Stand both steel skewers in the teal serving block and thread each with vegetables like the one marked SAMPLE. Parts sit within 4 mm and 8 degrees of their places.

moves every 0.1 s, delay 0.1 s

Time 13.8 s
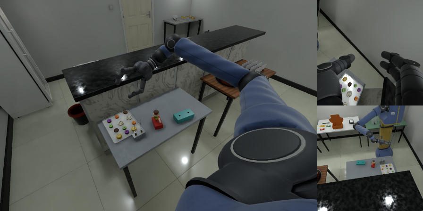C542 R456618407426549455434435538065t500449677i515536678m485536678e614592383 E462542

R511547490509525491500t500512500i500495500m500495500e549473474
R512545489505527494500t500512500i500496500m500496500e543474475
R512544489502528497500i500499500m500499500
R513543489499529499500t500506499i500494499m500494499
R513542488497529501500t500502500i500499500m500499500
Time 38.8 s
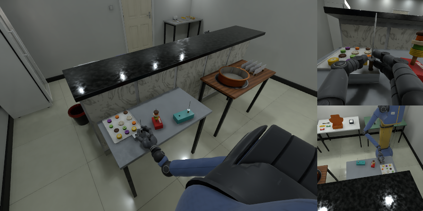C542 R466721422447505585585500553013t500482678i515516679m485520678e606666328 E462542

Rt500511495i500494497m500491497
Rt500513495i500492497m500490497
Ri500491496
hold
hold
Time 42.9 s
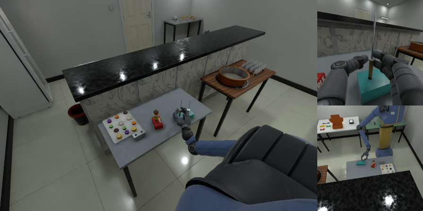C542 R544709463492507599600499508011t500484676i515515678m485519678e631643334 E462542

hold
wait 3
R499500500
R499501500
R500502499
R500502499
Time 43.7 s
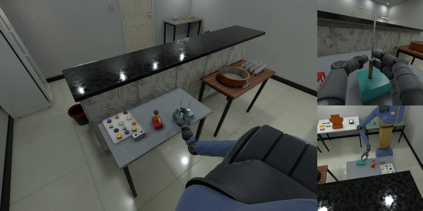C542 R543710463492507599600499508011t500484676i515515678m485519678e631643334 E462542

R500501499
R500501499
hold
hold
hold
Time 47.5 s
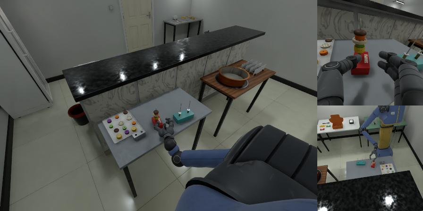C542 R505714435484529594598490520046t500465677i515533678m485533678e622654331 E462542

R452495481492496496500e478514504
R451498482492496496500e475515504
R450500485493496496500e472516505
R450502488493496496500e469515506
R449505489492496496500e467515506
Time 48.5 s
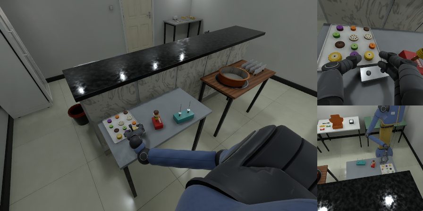C542 R450719421478557579591484537046t500465677i515533678m485533678e585672335 E462542

R450506491492496497500e459513498
R455506492493496497500e462512495
R462505493494496497500e466510492
R472502494495497498500e475508491
R483501495e484507492
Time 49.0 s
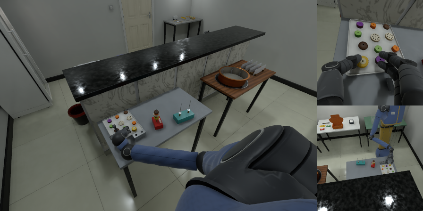C542 R426724417478568570587482545046t500465677i515533678m485533678e563678336 E462542

R492499498499499500500e492505494
hold
hold
hold
hold
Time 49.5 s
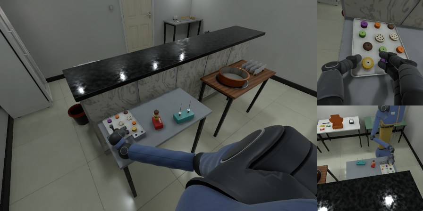C542 R422724417477570568587483547046t500465677i515533678m485533678e559679335 E462542

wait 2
R499508499
R498517499
R498518498
R499513499
R500507499
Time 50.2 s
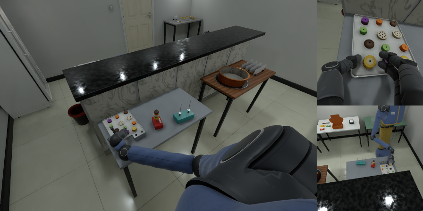C542 R422730417477570568587483547046t500465677i515533678m485533678e557681332 E462542

hold
hold
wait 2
Rt500502501m500498501
Rt500507498m500495499
Rt500507498
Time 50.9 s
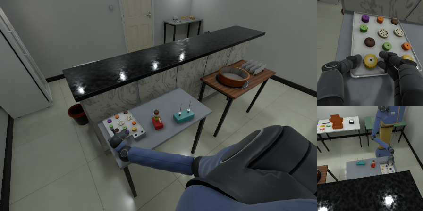C542 R422732417477570568587483547045t500466677i515533678m485532678e557681331 E462542

Rt500507498m500495499
Rt500506499m500495499
Rt500506499
hold
hold
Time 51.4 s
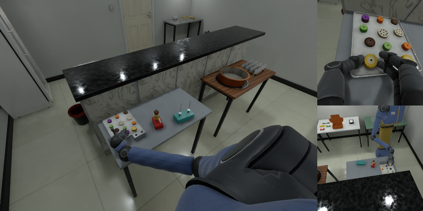C542 R422732417477570568587483547036t500473675i515533678m485529678e557681331 E462542

hold
R500489498e502497504
R501480500e504495508
R507473507501500500500
R516470515
R525471524502500501500
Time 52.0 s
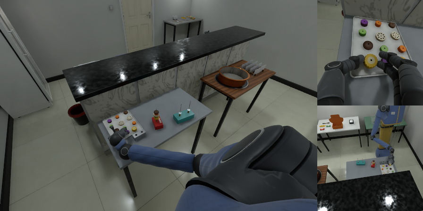C542 R424724419477569569587482547036t500473675i515533678m485529678e561679334 E462542

R532476530503500501500e524498497
R536478534504501501500e525497498
R536477535504501501500e523497496
R536479534503501501500e521498494
R535478535504501501500e519498495
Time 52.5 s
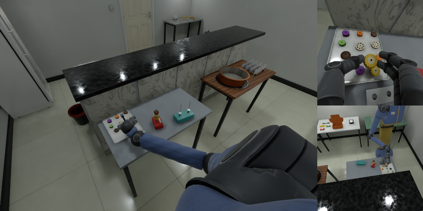C542 R440712436477566572587482545036t500474675i515533678m485529678e572678333 E462542

R535478534504501501500e517498495
R536477535503501501500e516497496
R536478535503500501500e514497498
R535477535503500501500e511497499
R536478534502501501500e508497500
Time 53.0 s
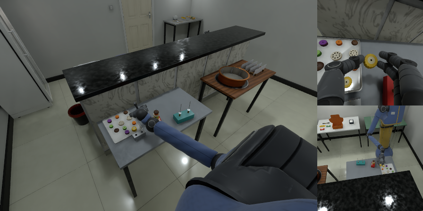C542 R460701456476561576588481543036t500474675i515533678m485529678e581676331 E462542

R537478533502501500500e506497502
R539479530e507497502
R542480527501501500500e508496501
R546482522e511496498
R550485516500501499500e514497496
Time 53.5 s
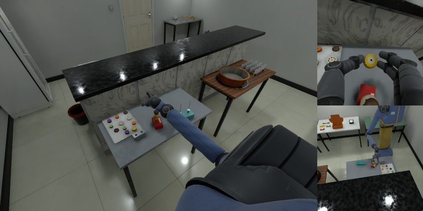C542 R482690475477559577589481541036t500474675i515533678m485529678e586674331 E462542

R552488509499501499500e517497494
R553489506499501499500e518497493
R554491504499501498500e517496493
R553491504498501498500e516495494
R553492503497501498500e515494497
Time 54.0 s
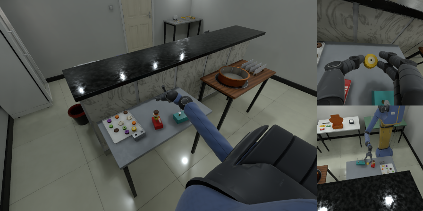C542 R511684481479560577589480541035t500474675i515533678m485529678e596672326 E462542

R554491504497501498500e515493500
R554491504497501498500e516491502
R553491504497501498500e516489504
R553491504497501498500e517488505
R553491503497501498500e518486506
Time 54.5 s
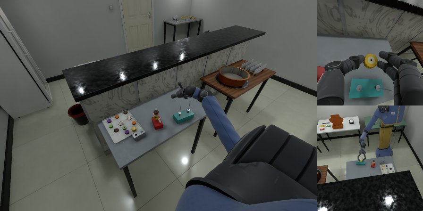C542 R544681484482565573589479540035t500474675i515533678m485529678e607667325 E462542

R548492503497501498500e516486506
R540492503497501498500e514487507
R528494501
R516496500
R509496499
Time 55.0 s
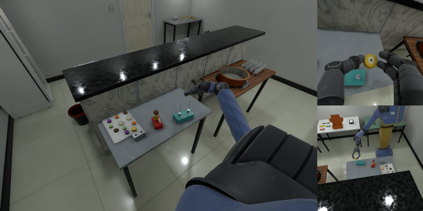C542 R565678486484569571589479540035t500474675i515533678m485529678e613662326 E462542

R505497499
hold
hold
hold
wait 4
R497500489
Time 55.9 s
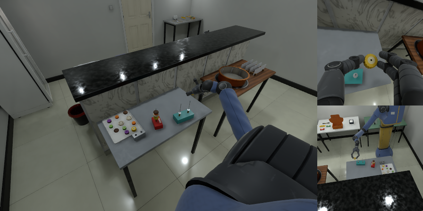C542 R568678486485569571589478540035t500474675i515533678m485529678e614662326 E462542

R493503480
R490505474
R490507473
R493508480499500501500
R496508490e501502493
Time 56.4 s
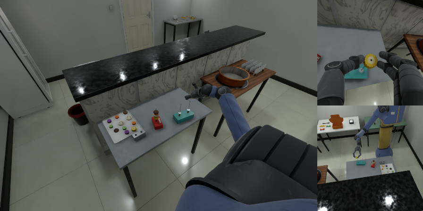C542 R564681477485569571589478540035t500474675i515533678m485529678e614666318 E462542

R498507497500500500500
R500503499
R500500499
hold
hold
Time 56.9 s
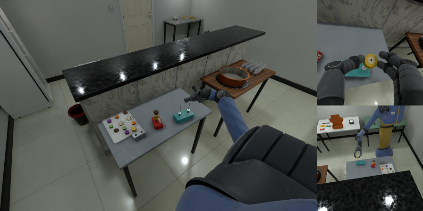C542 R563685475485569570589479540035t500474675i515533678m485529678e614667315 E462542

R500497498
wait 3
R500499499
R499501499
R499501499
R500501499
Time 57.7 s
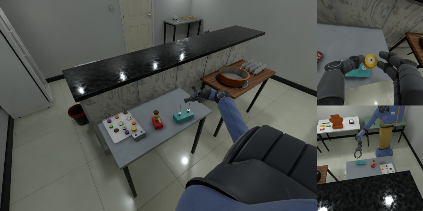C542 R563685475485569570589479540035t500474675i515533678m485529678e614667315 E462542

R500501499
R500501498
hold
hold
hold
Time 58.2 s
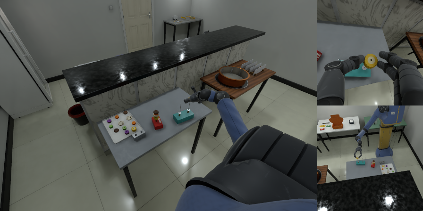C542 R563687475485569570589479540035t500474675i515533678m485529678e614668315 E462542

R500505499
R500513499
R500521498
R500528498e500504491
R500531498e500504491
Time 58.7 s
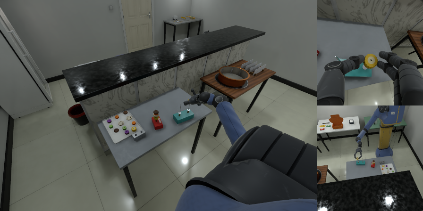C542 R563696475484570570589479540035t500474675i515533678m485529678e614669311 E462542

R500530498e499504492
R499527498e498504494
R500522499e498503496
R500517498
R500510498
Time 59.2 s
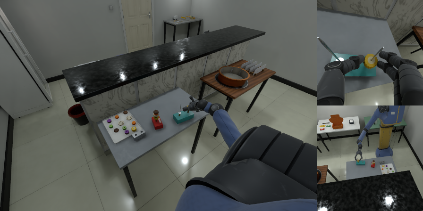C542 R563710475484570570589479540035t500474675i515533678m485529678e613671308 E462542

hold
R500499498
hold
hold
R500499499t500503499m500496499
Rt500501500m500499500
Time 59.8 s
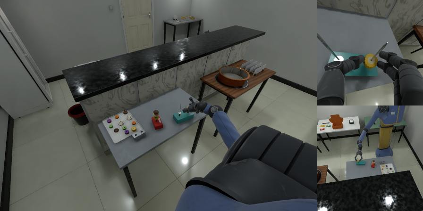C542 R563712475484569570589479540036t500474675i515533678m485529678e612671307 E462542

Rt500499500i500501500m500501500
R500497497t500498500i500503500m500502500
R503494491t500496500i500504500m500503500
R506492483i500502500m500503500
R507491473t500495500i500499500m500502500
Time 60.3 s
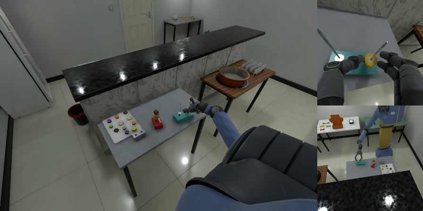C542 R564711472485569570589479540042t500470676i515536678m485532678e613671305 E462542

R503491466500499500500t500495501e511499475
R489495466499497500500m500501500e507500480
R473501469498496500500e499504485
R462505469498496499500t500498500e494507487
R458504467498495499500e494507488
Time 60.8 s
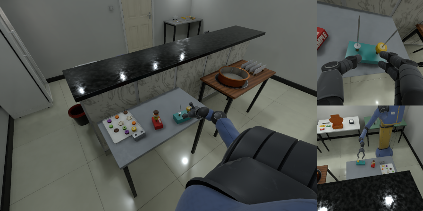C542 R558710456482571569587480544047t500465677i515535678m485534678e616673294 E462542

R457505465498494500500t500499500e493506488
R458504465498494500500e492506488
R458504465498494499500e492506489
R458506465498494499500e491507489
R457505468498494500500e490507490
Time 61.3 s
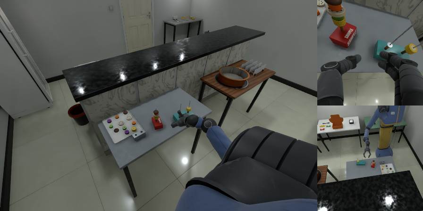C542 R534713436476573564582480554048t500464676i515535678m485534678e612677286 E462542

R455505470499495501500e488507492
R452505477499494501500e485508498
R449506484499494500500e481509506
R447506494500494501500e478509513
R447505503500494501500e475509519
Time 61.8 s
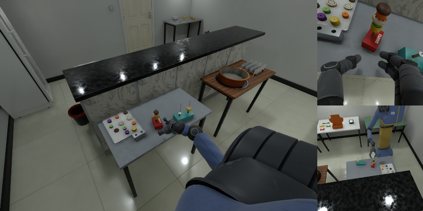C542 R507717424470574559576481562048t500464676i515535678m485534678e604681283 E462542

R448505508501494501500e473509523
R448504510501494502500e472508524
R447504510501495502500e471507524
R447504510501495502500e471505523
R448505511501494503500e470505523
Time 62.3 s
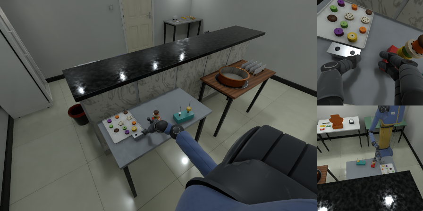C542 R475721430461573556569482571048t500464676i515535678m485534678e586687297 E462542

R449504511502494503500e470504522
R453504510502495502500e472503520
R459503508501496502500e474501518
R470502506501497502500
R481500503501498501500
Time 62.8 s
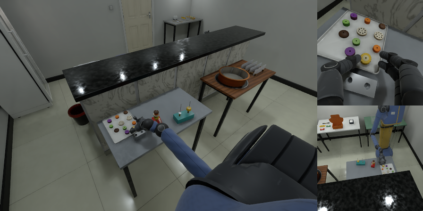C542 R451724435454570554563483576048t500464676i515535678m485534678e571688307 E462542

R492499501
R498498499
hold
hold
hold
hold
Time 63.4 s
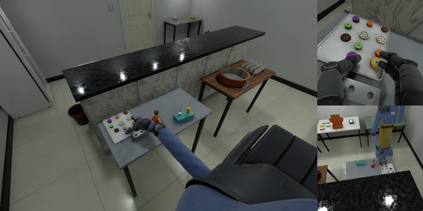C542 R448724436453570554562483576048t500464676i515535678m485534678e570688308 E462542

hold
R500498499500503500500t500502500i500498500m500499500
R500498500500507500500t500506499i500495499m500495499
R500498501501511500500t500503500i500498500m500498500
R501498502501515500500t500499500i500501500m500501500
R501498502501518500500e496499507
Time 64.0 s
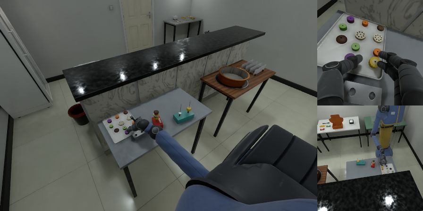C542 R449724437460569560571483568042t500468676i515532678m485532678e568689307 E462542

R500498502501519500500i500501500
R500498503501519500500
R500498503501519500500e491491530
R500498503501520499500
R500498503501520499500
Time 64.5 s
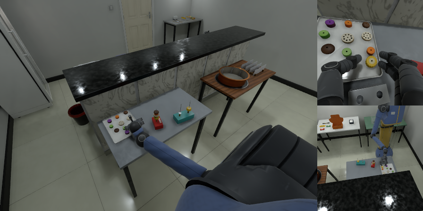C542 R450724440482569570590483539046t500465676i515534678m485534678e565687315 E462542

R500498503500519499500
R500497503500519500500e472485541
R500497503501518500500
R501498503501516499500
R500497502500512499500
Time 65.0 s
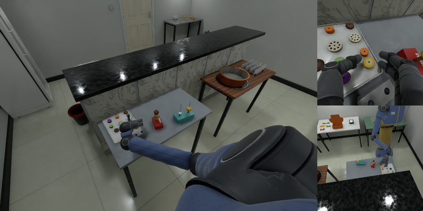C542 R451723442507568573598483507046t500465676i515533678m485534678e554680334 E462542

R499497501500508499500
R500497500
hold
hold
hold
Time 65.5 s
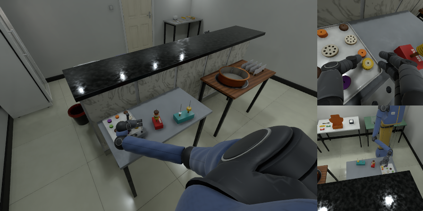C542 R451723443514568572598483497046t500465676i515533678m485534678e545676342 E462542

hold
hold
hold
R500508499
R500518500e499508487
R500519499500500500500
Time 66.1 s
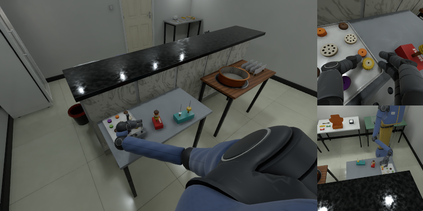C542 R451728443515568572598482497046t500465676i515533678m485534678e545677339 E462542

R499514499
R500507498
R500501498500500500500
R500498498
hold
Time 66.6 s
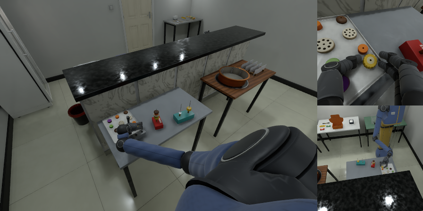C542 R451732443515568572598482497046t500465676i515533678m485534678e544679336 E462542

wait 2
Rt500502501m500498501
Rt500506499m500495499
Rt500507498
Rt500507498m500495499
Rt500506499m500495499
Rt500505499
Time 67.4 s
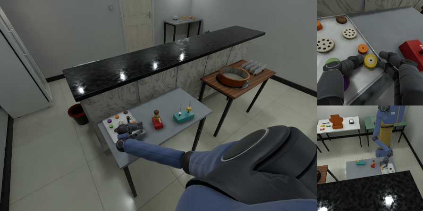C542 R451732443515568572598482497038t500471675i515533678m485530677e544679336 E462542

hold
hold
hold
R499489499
R499477499
R500463499501500500500e503486523
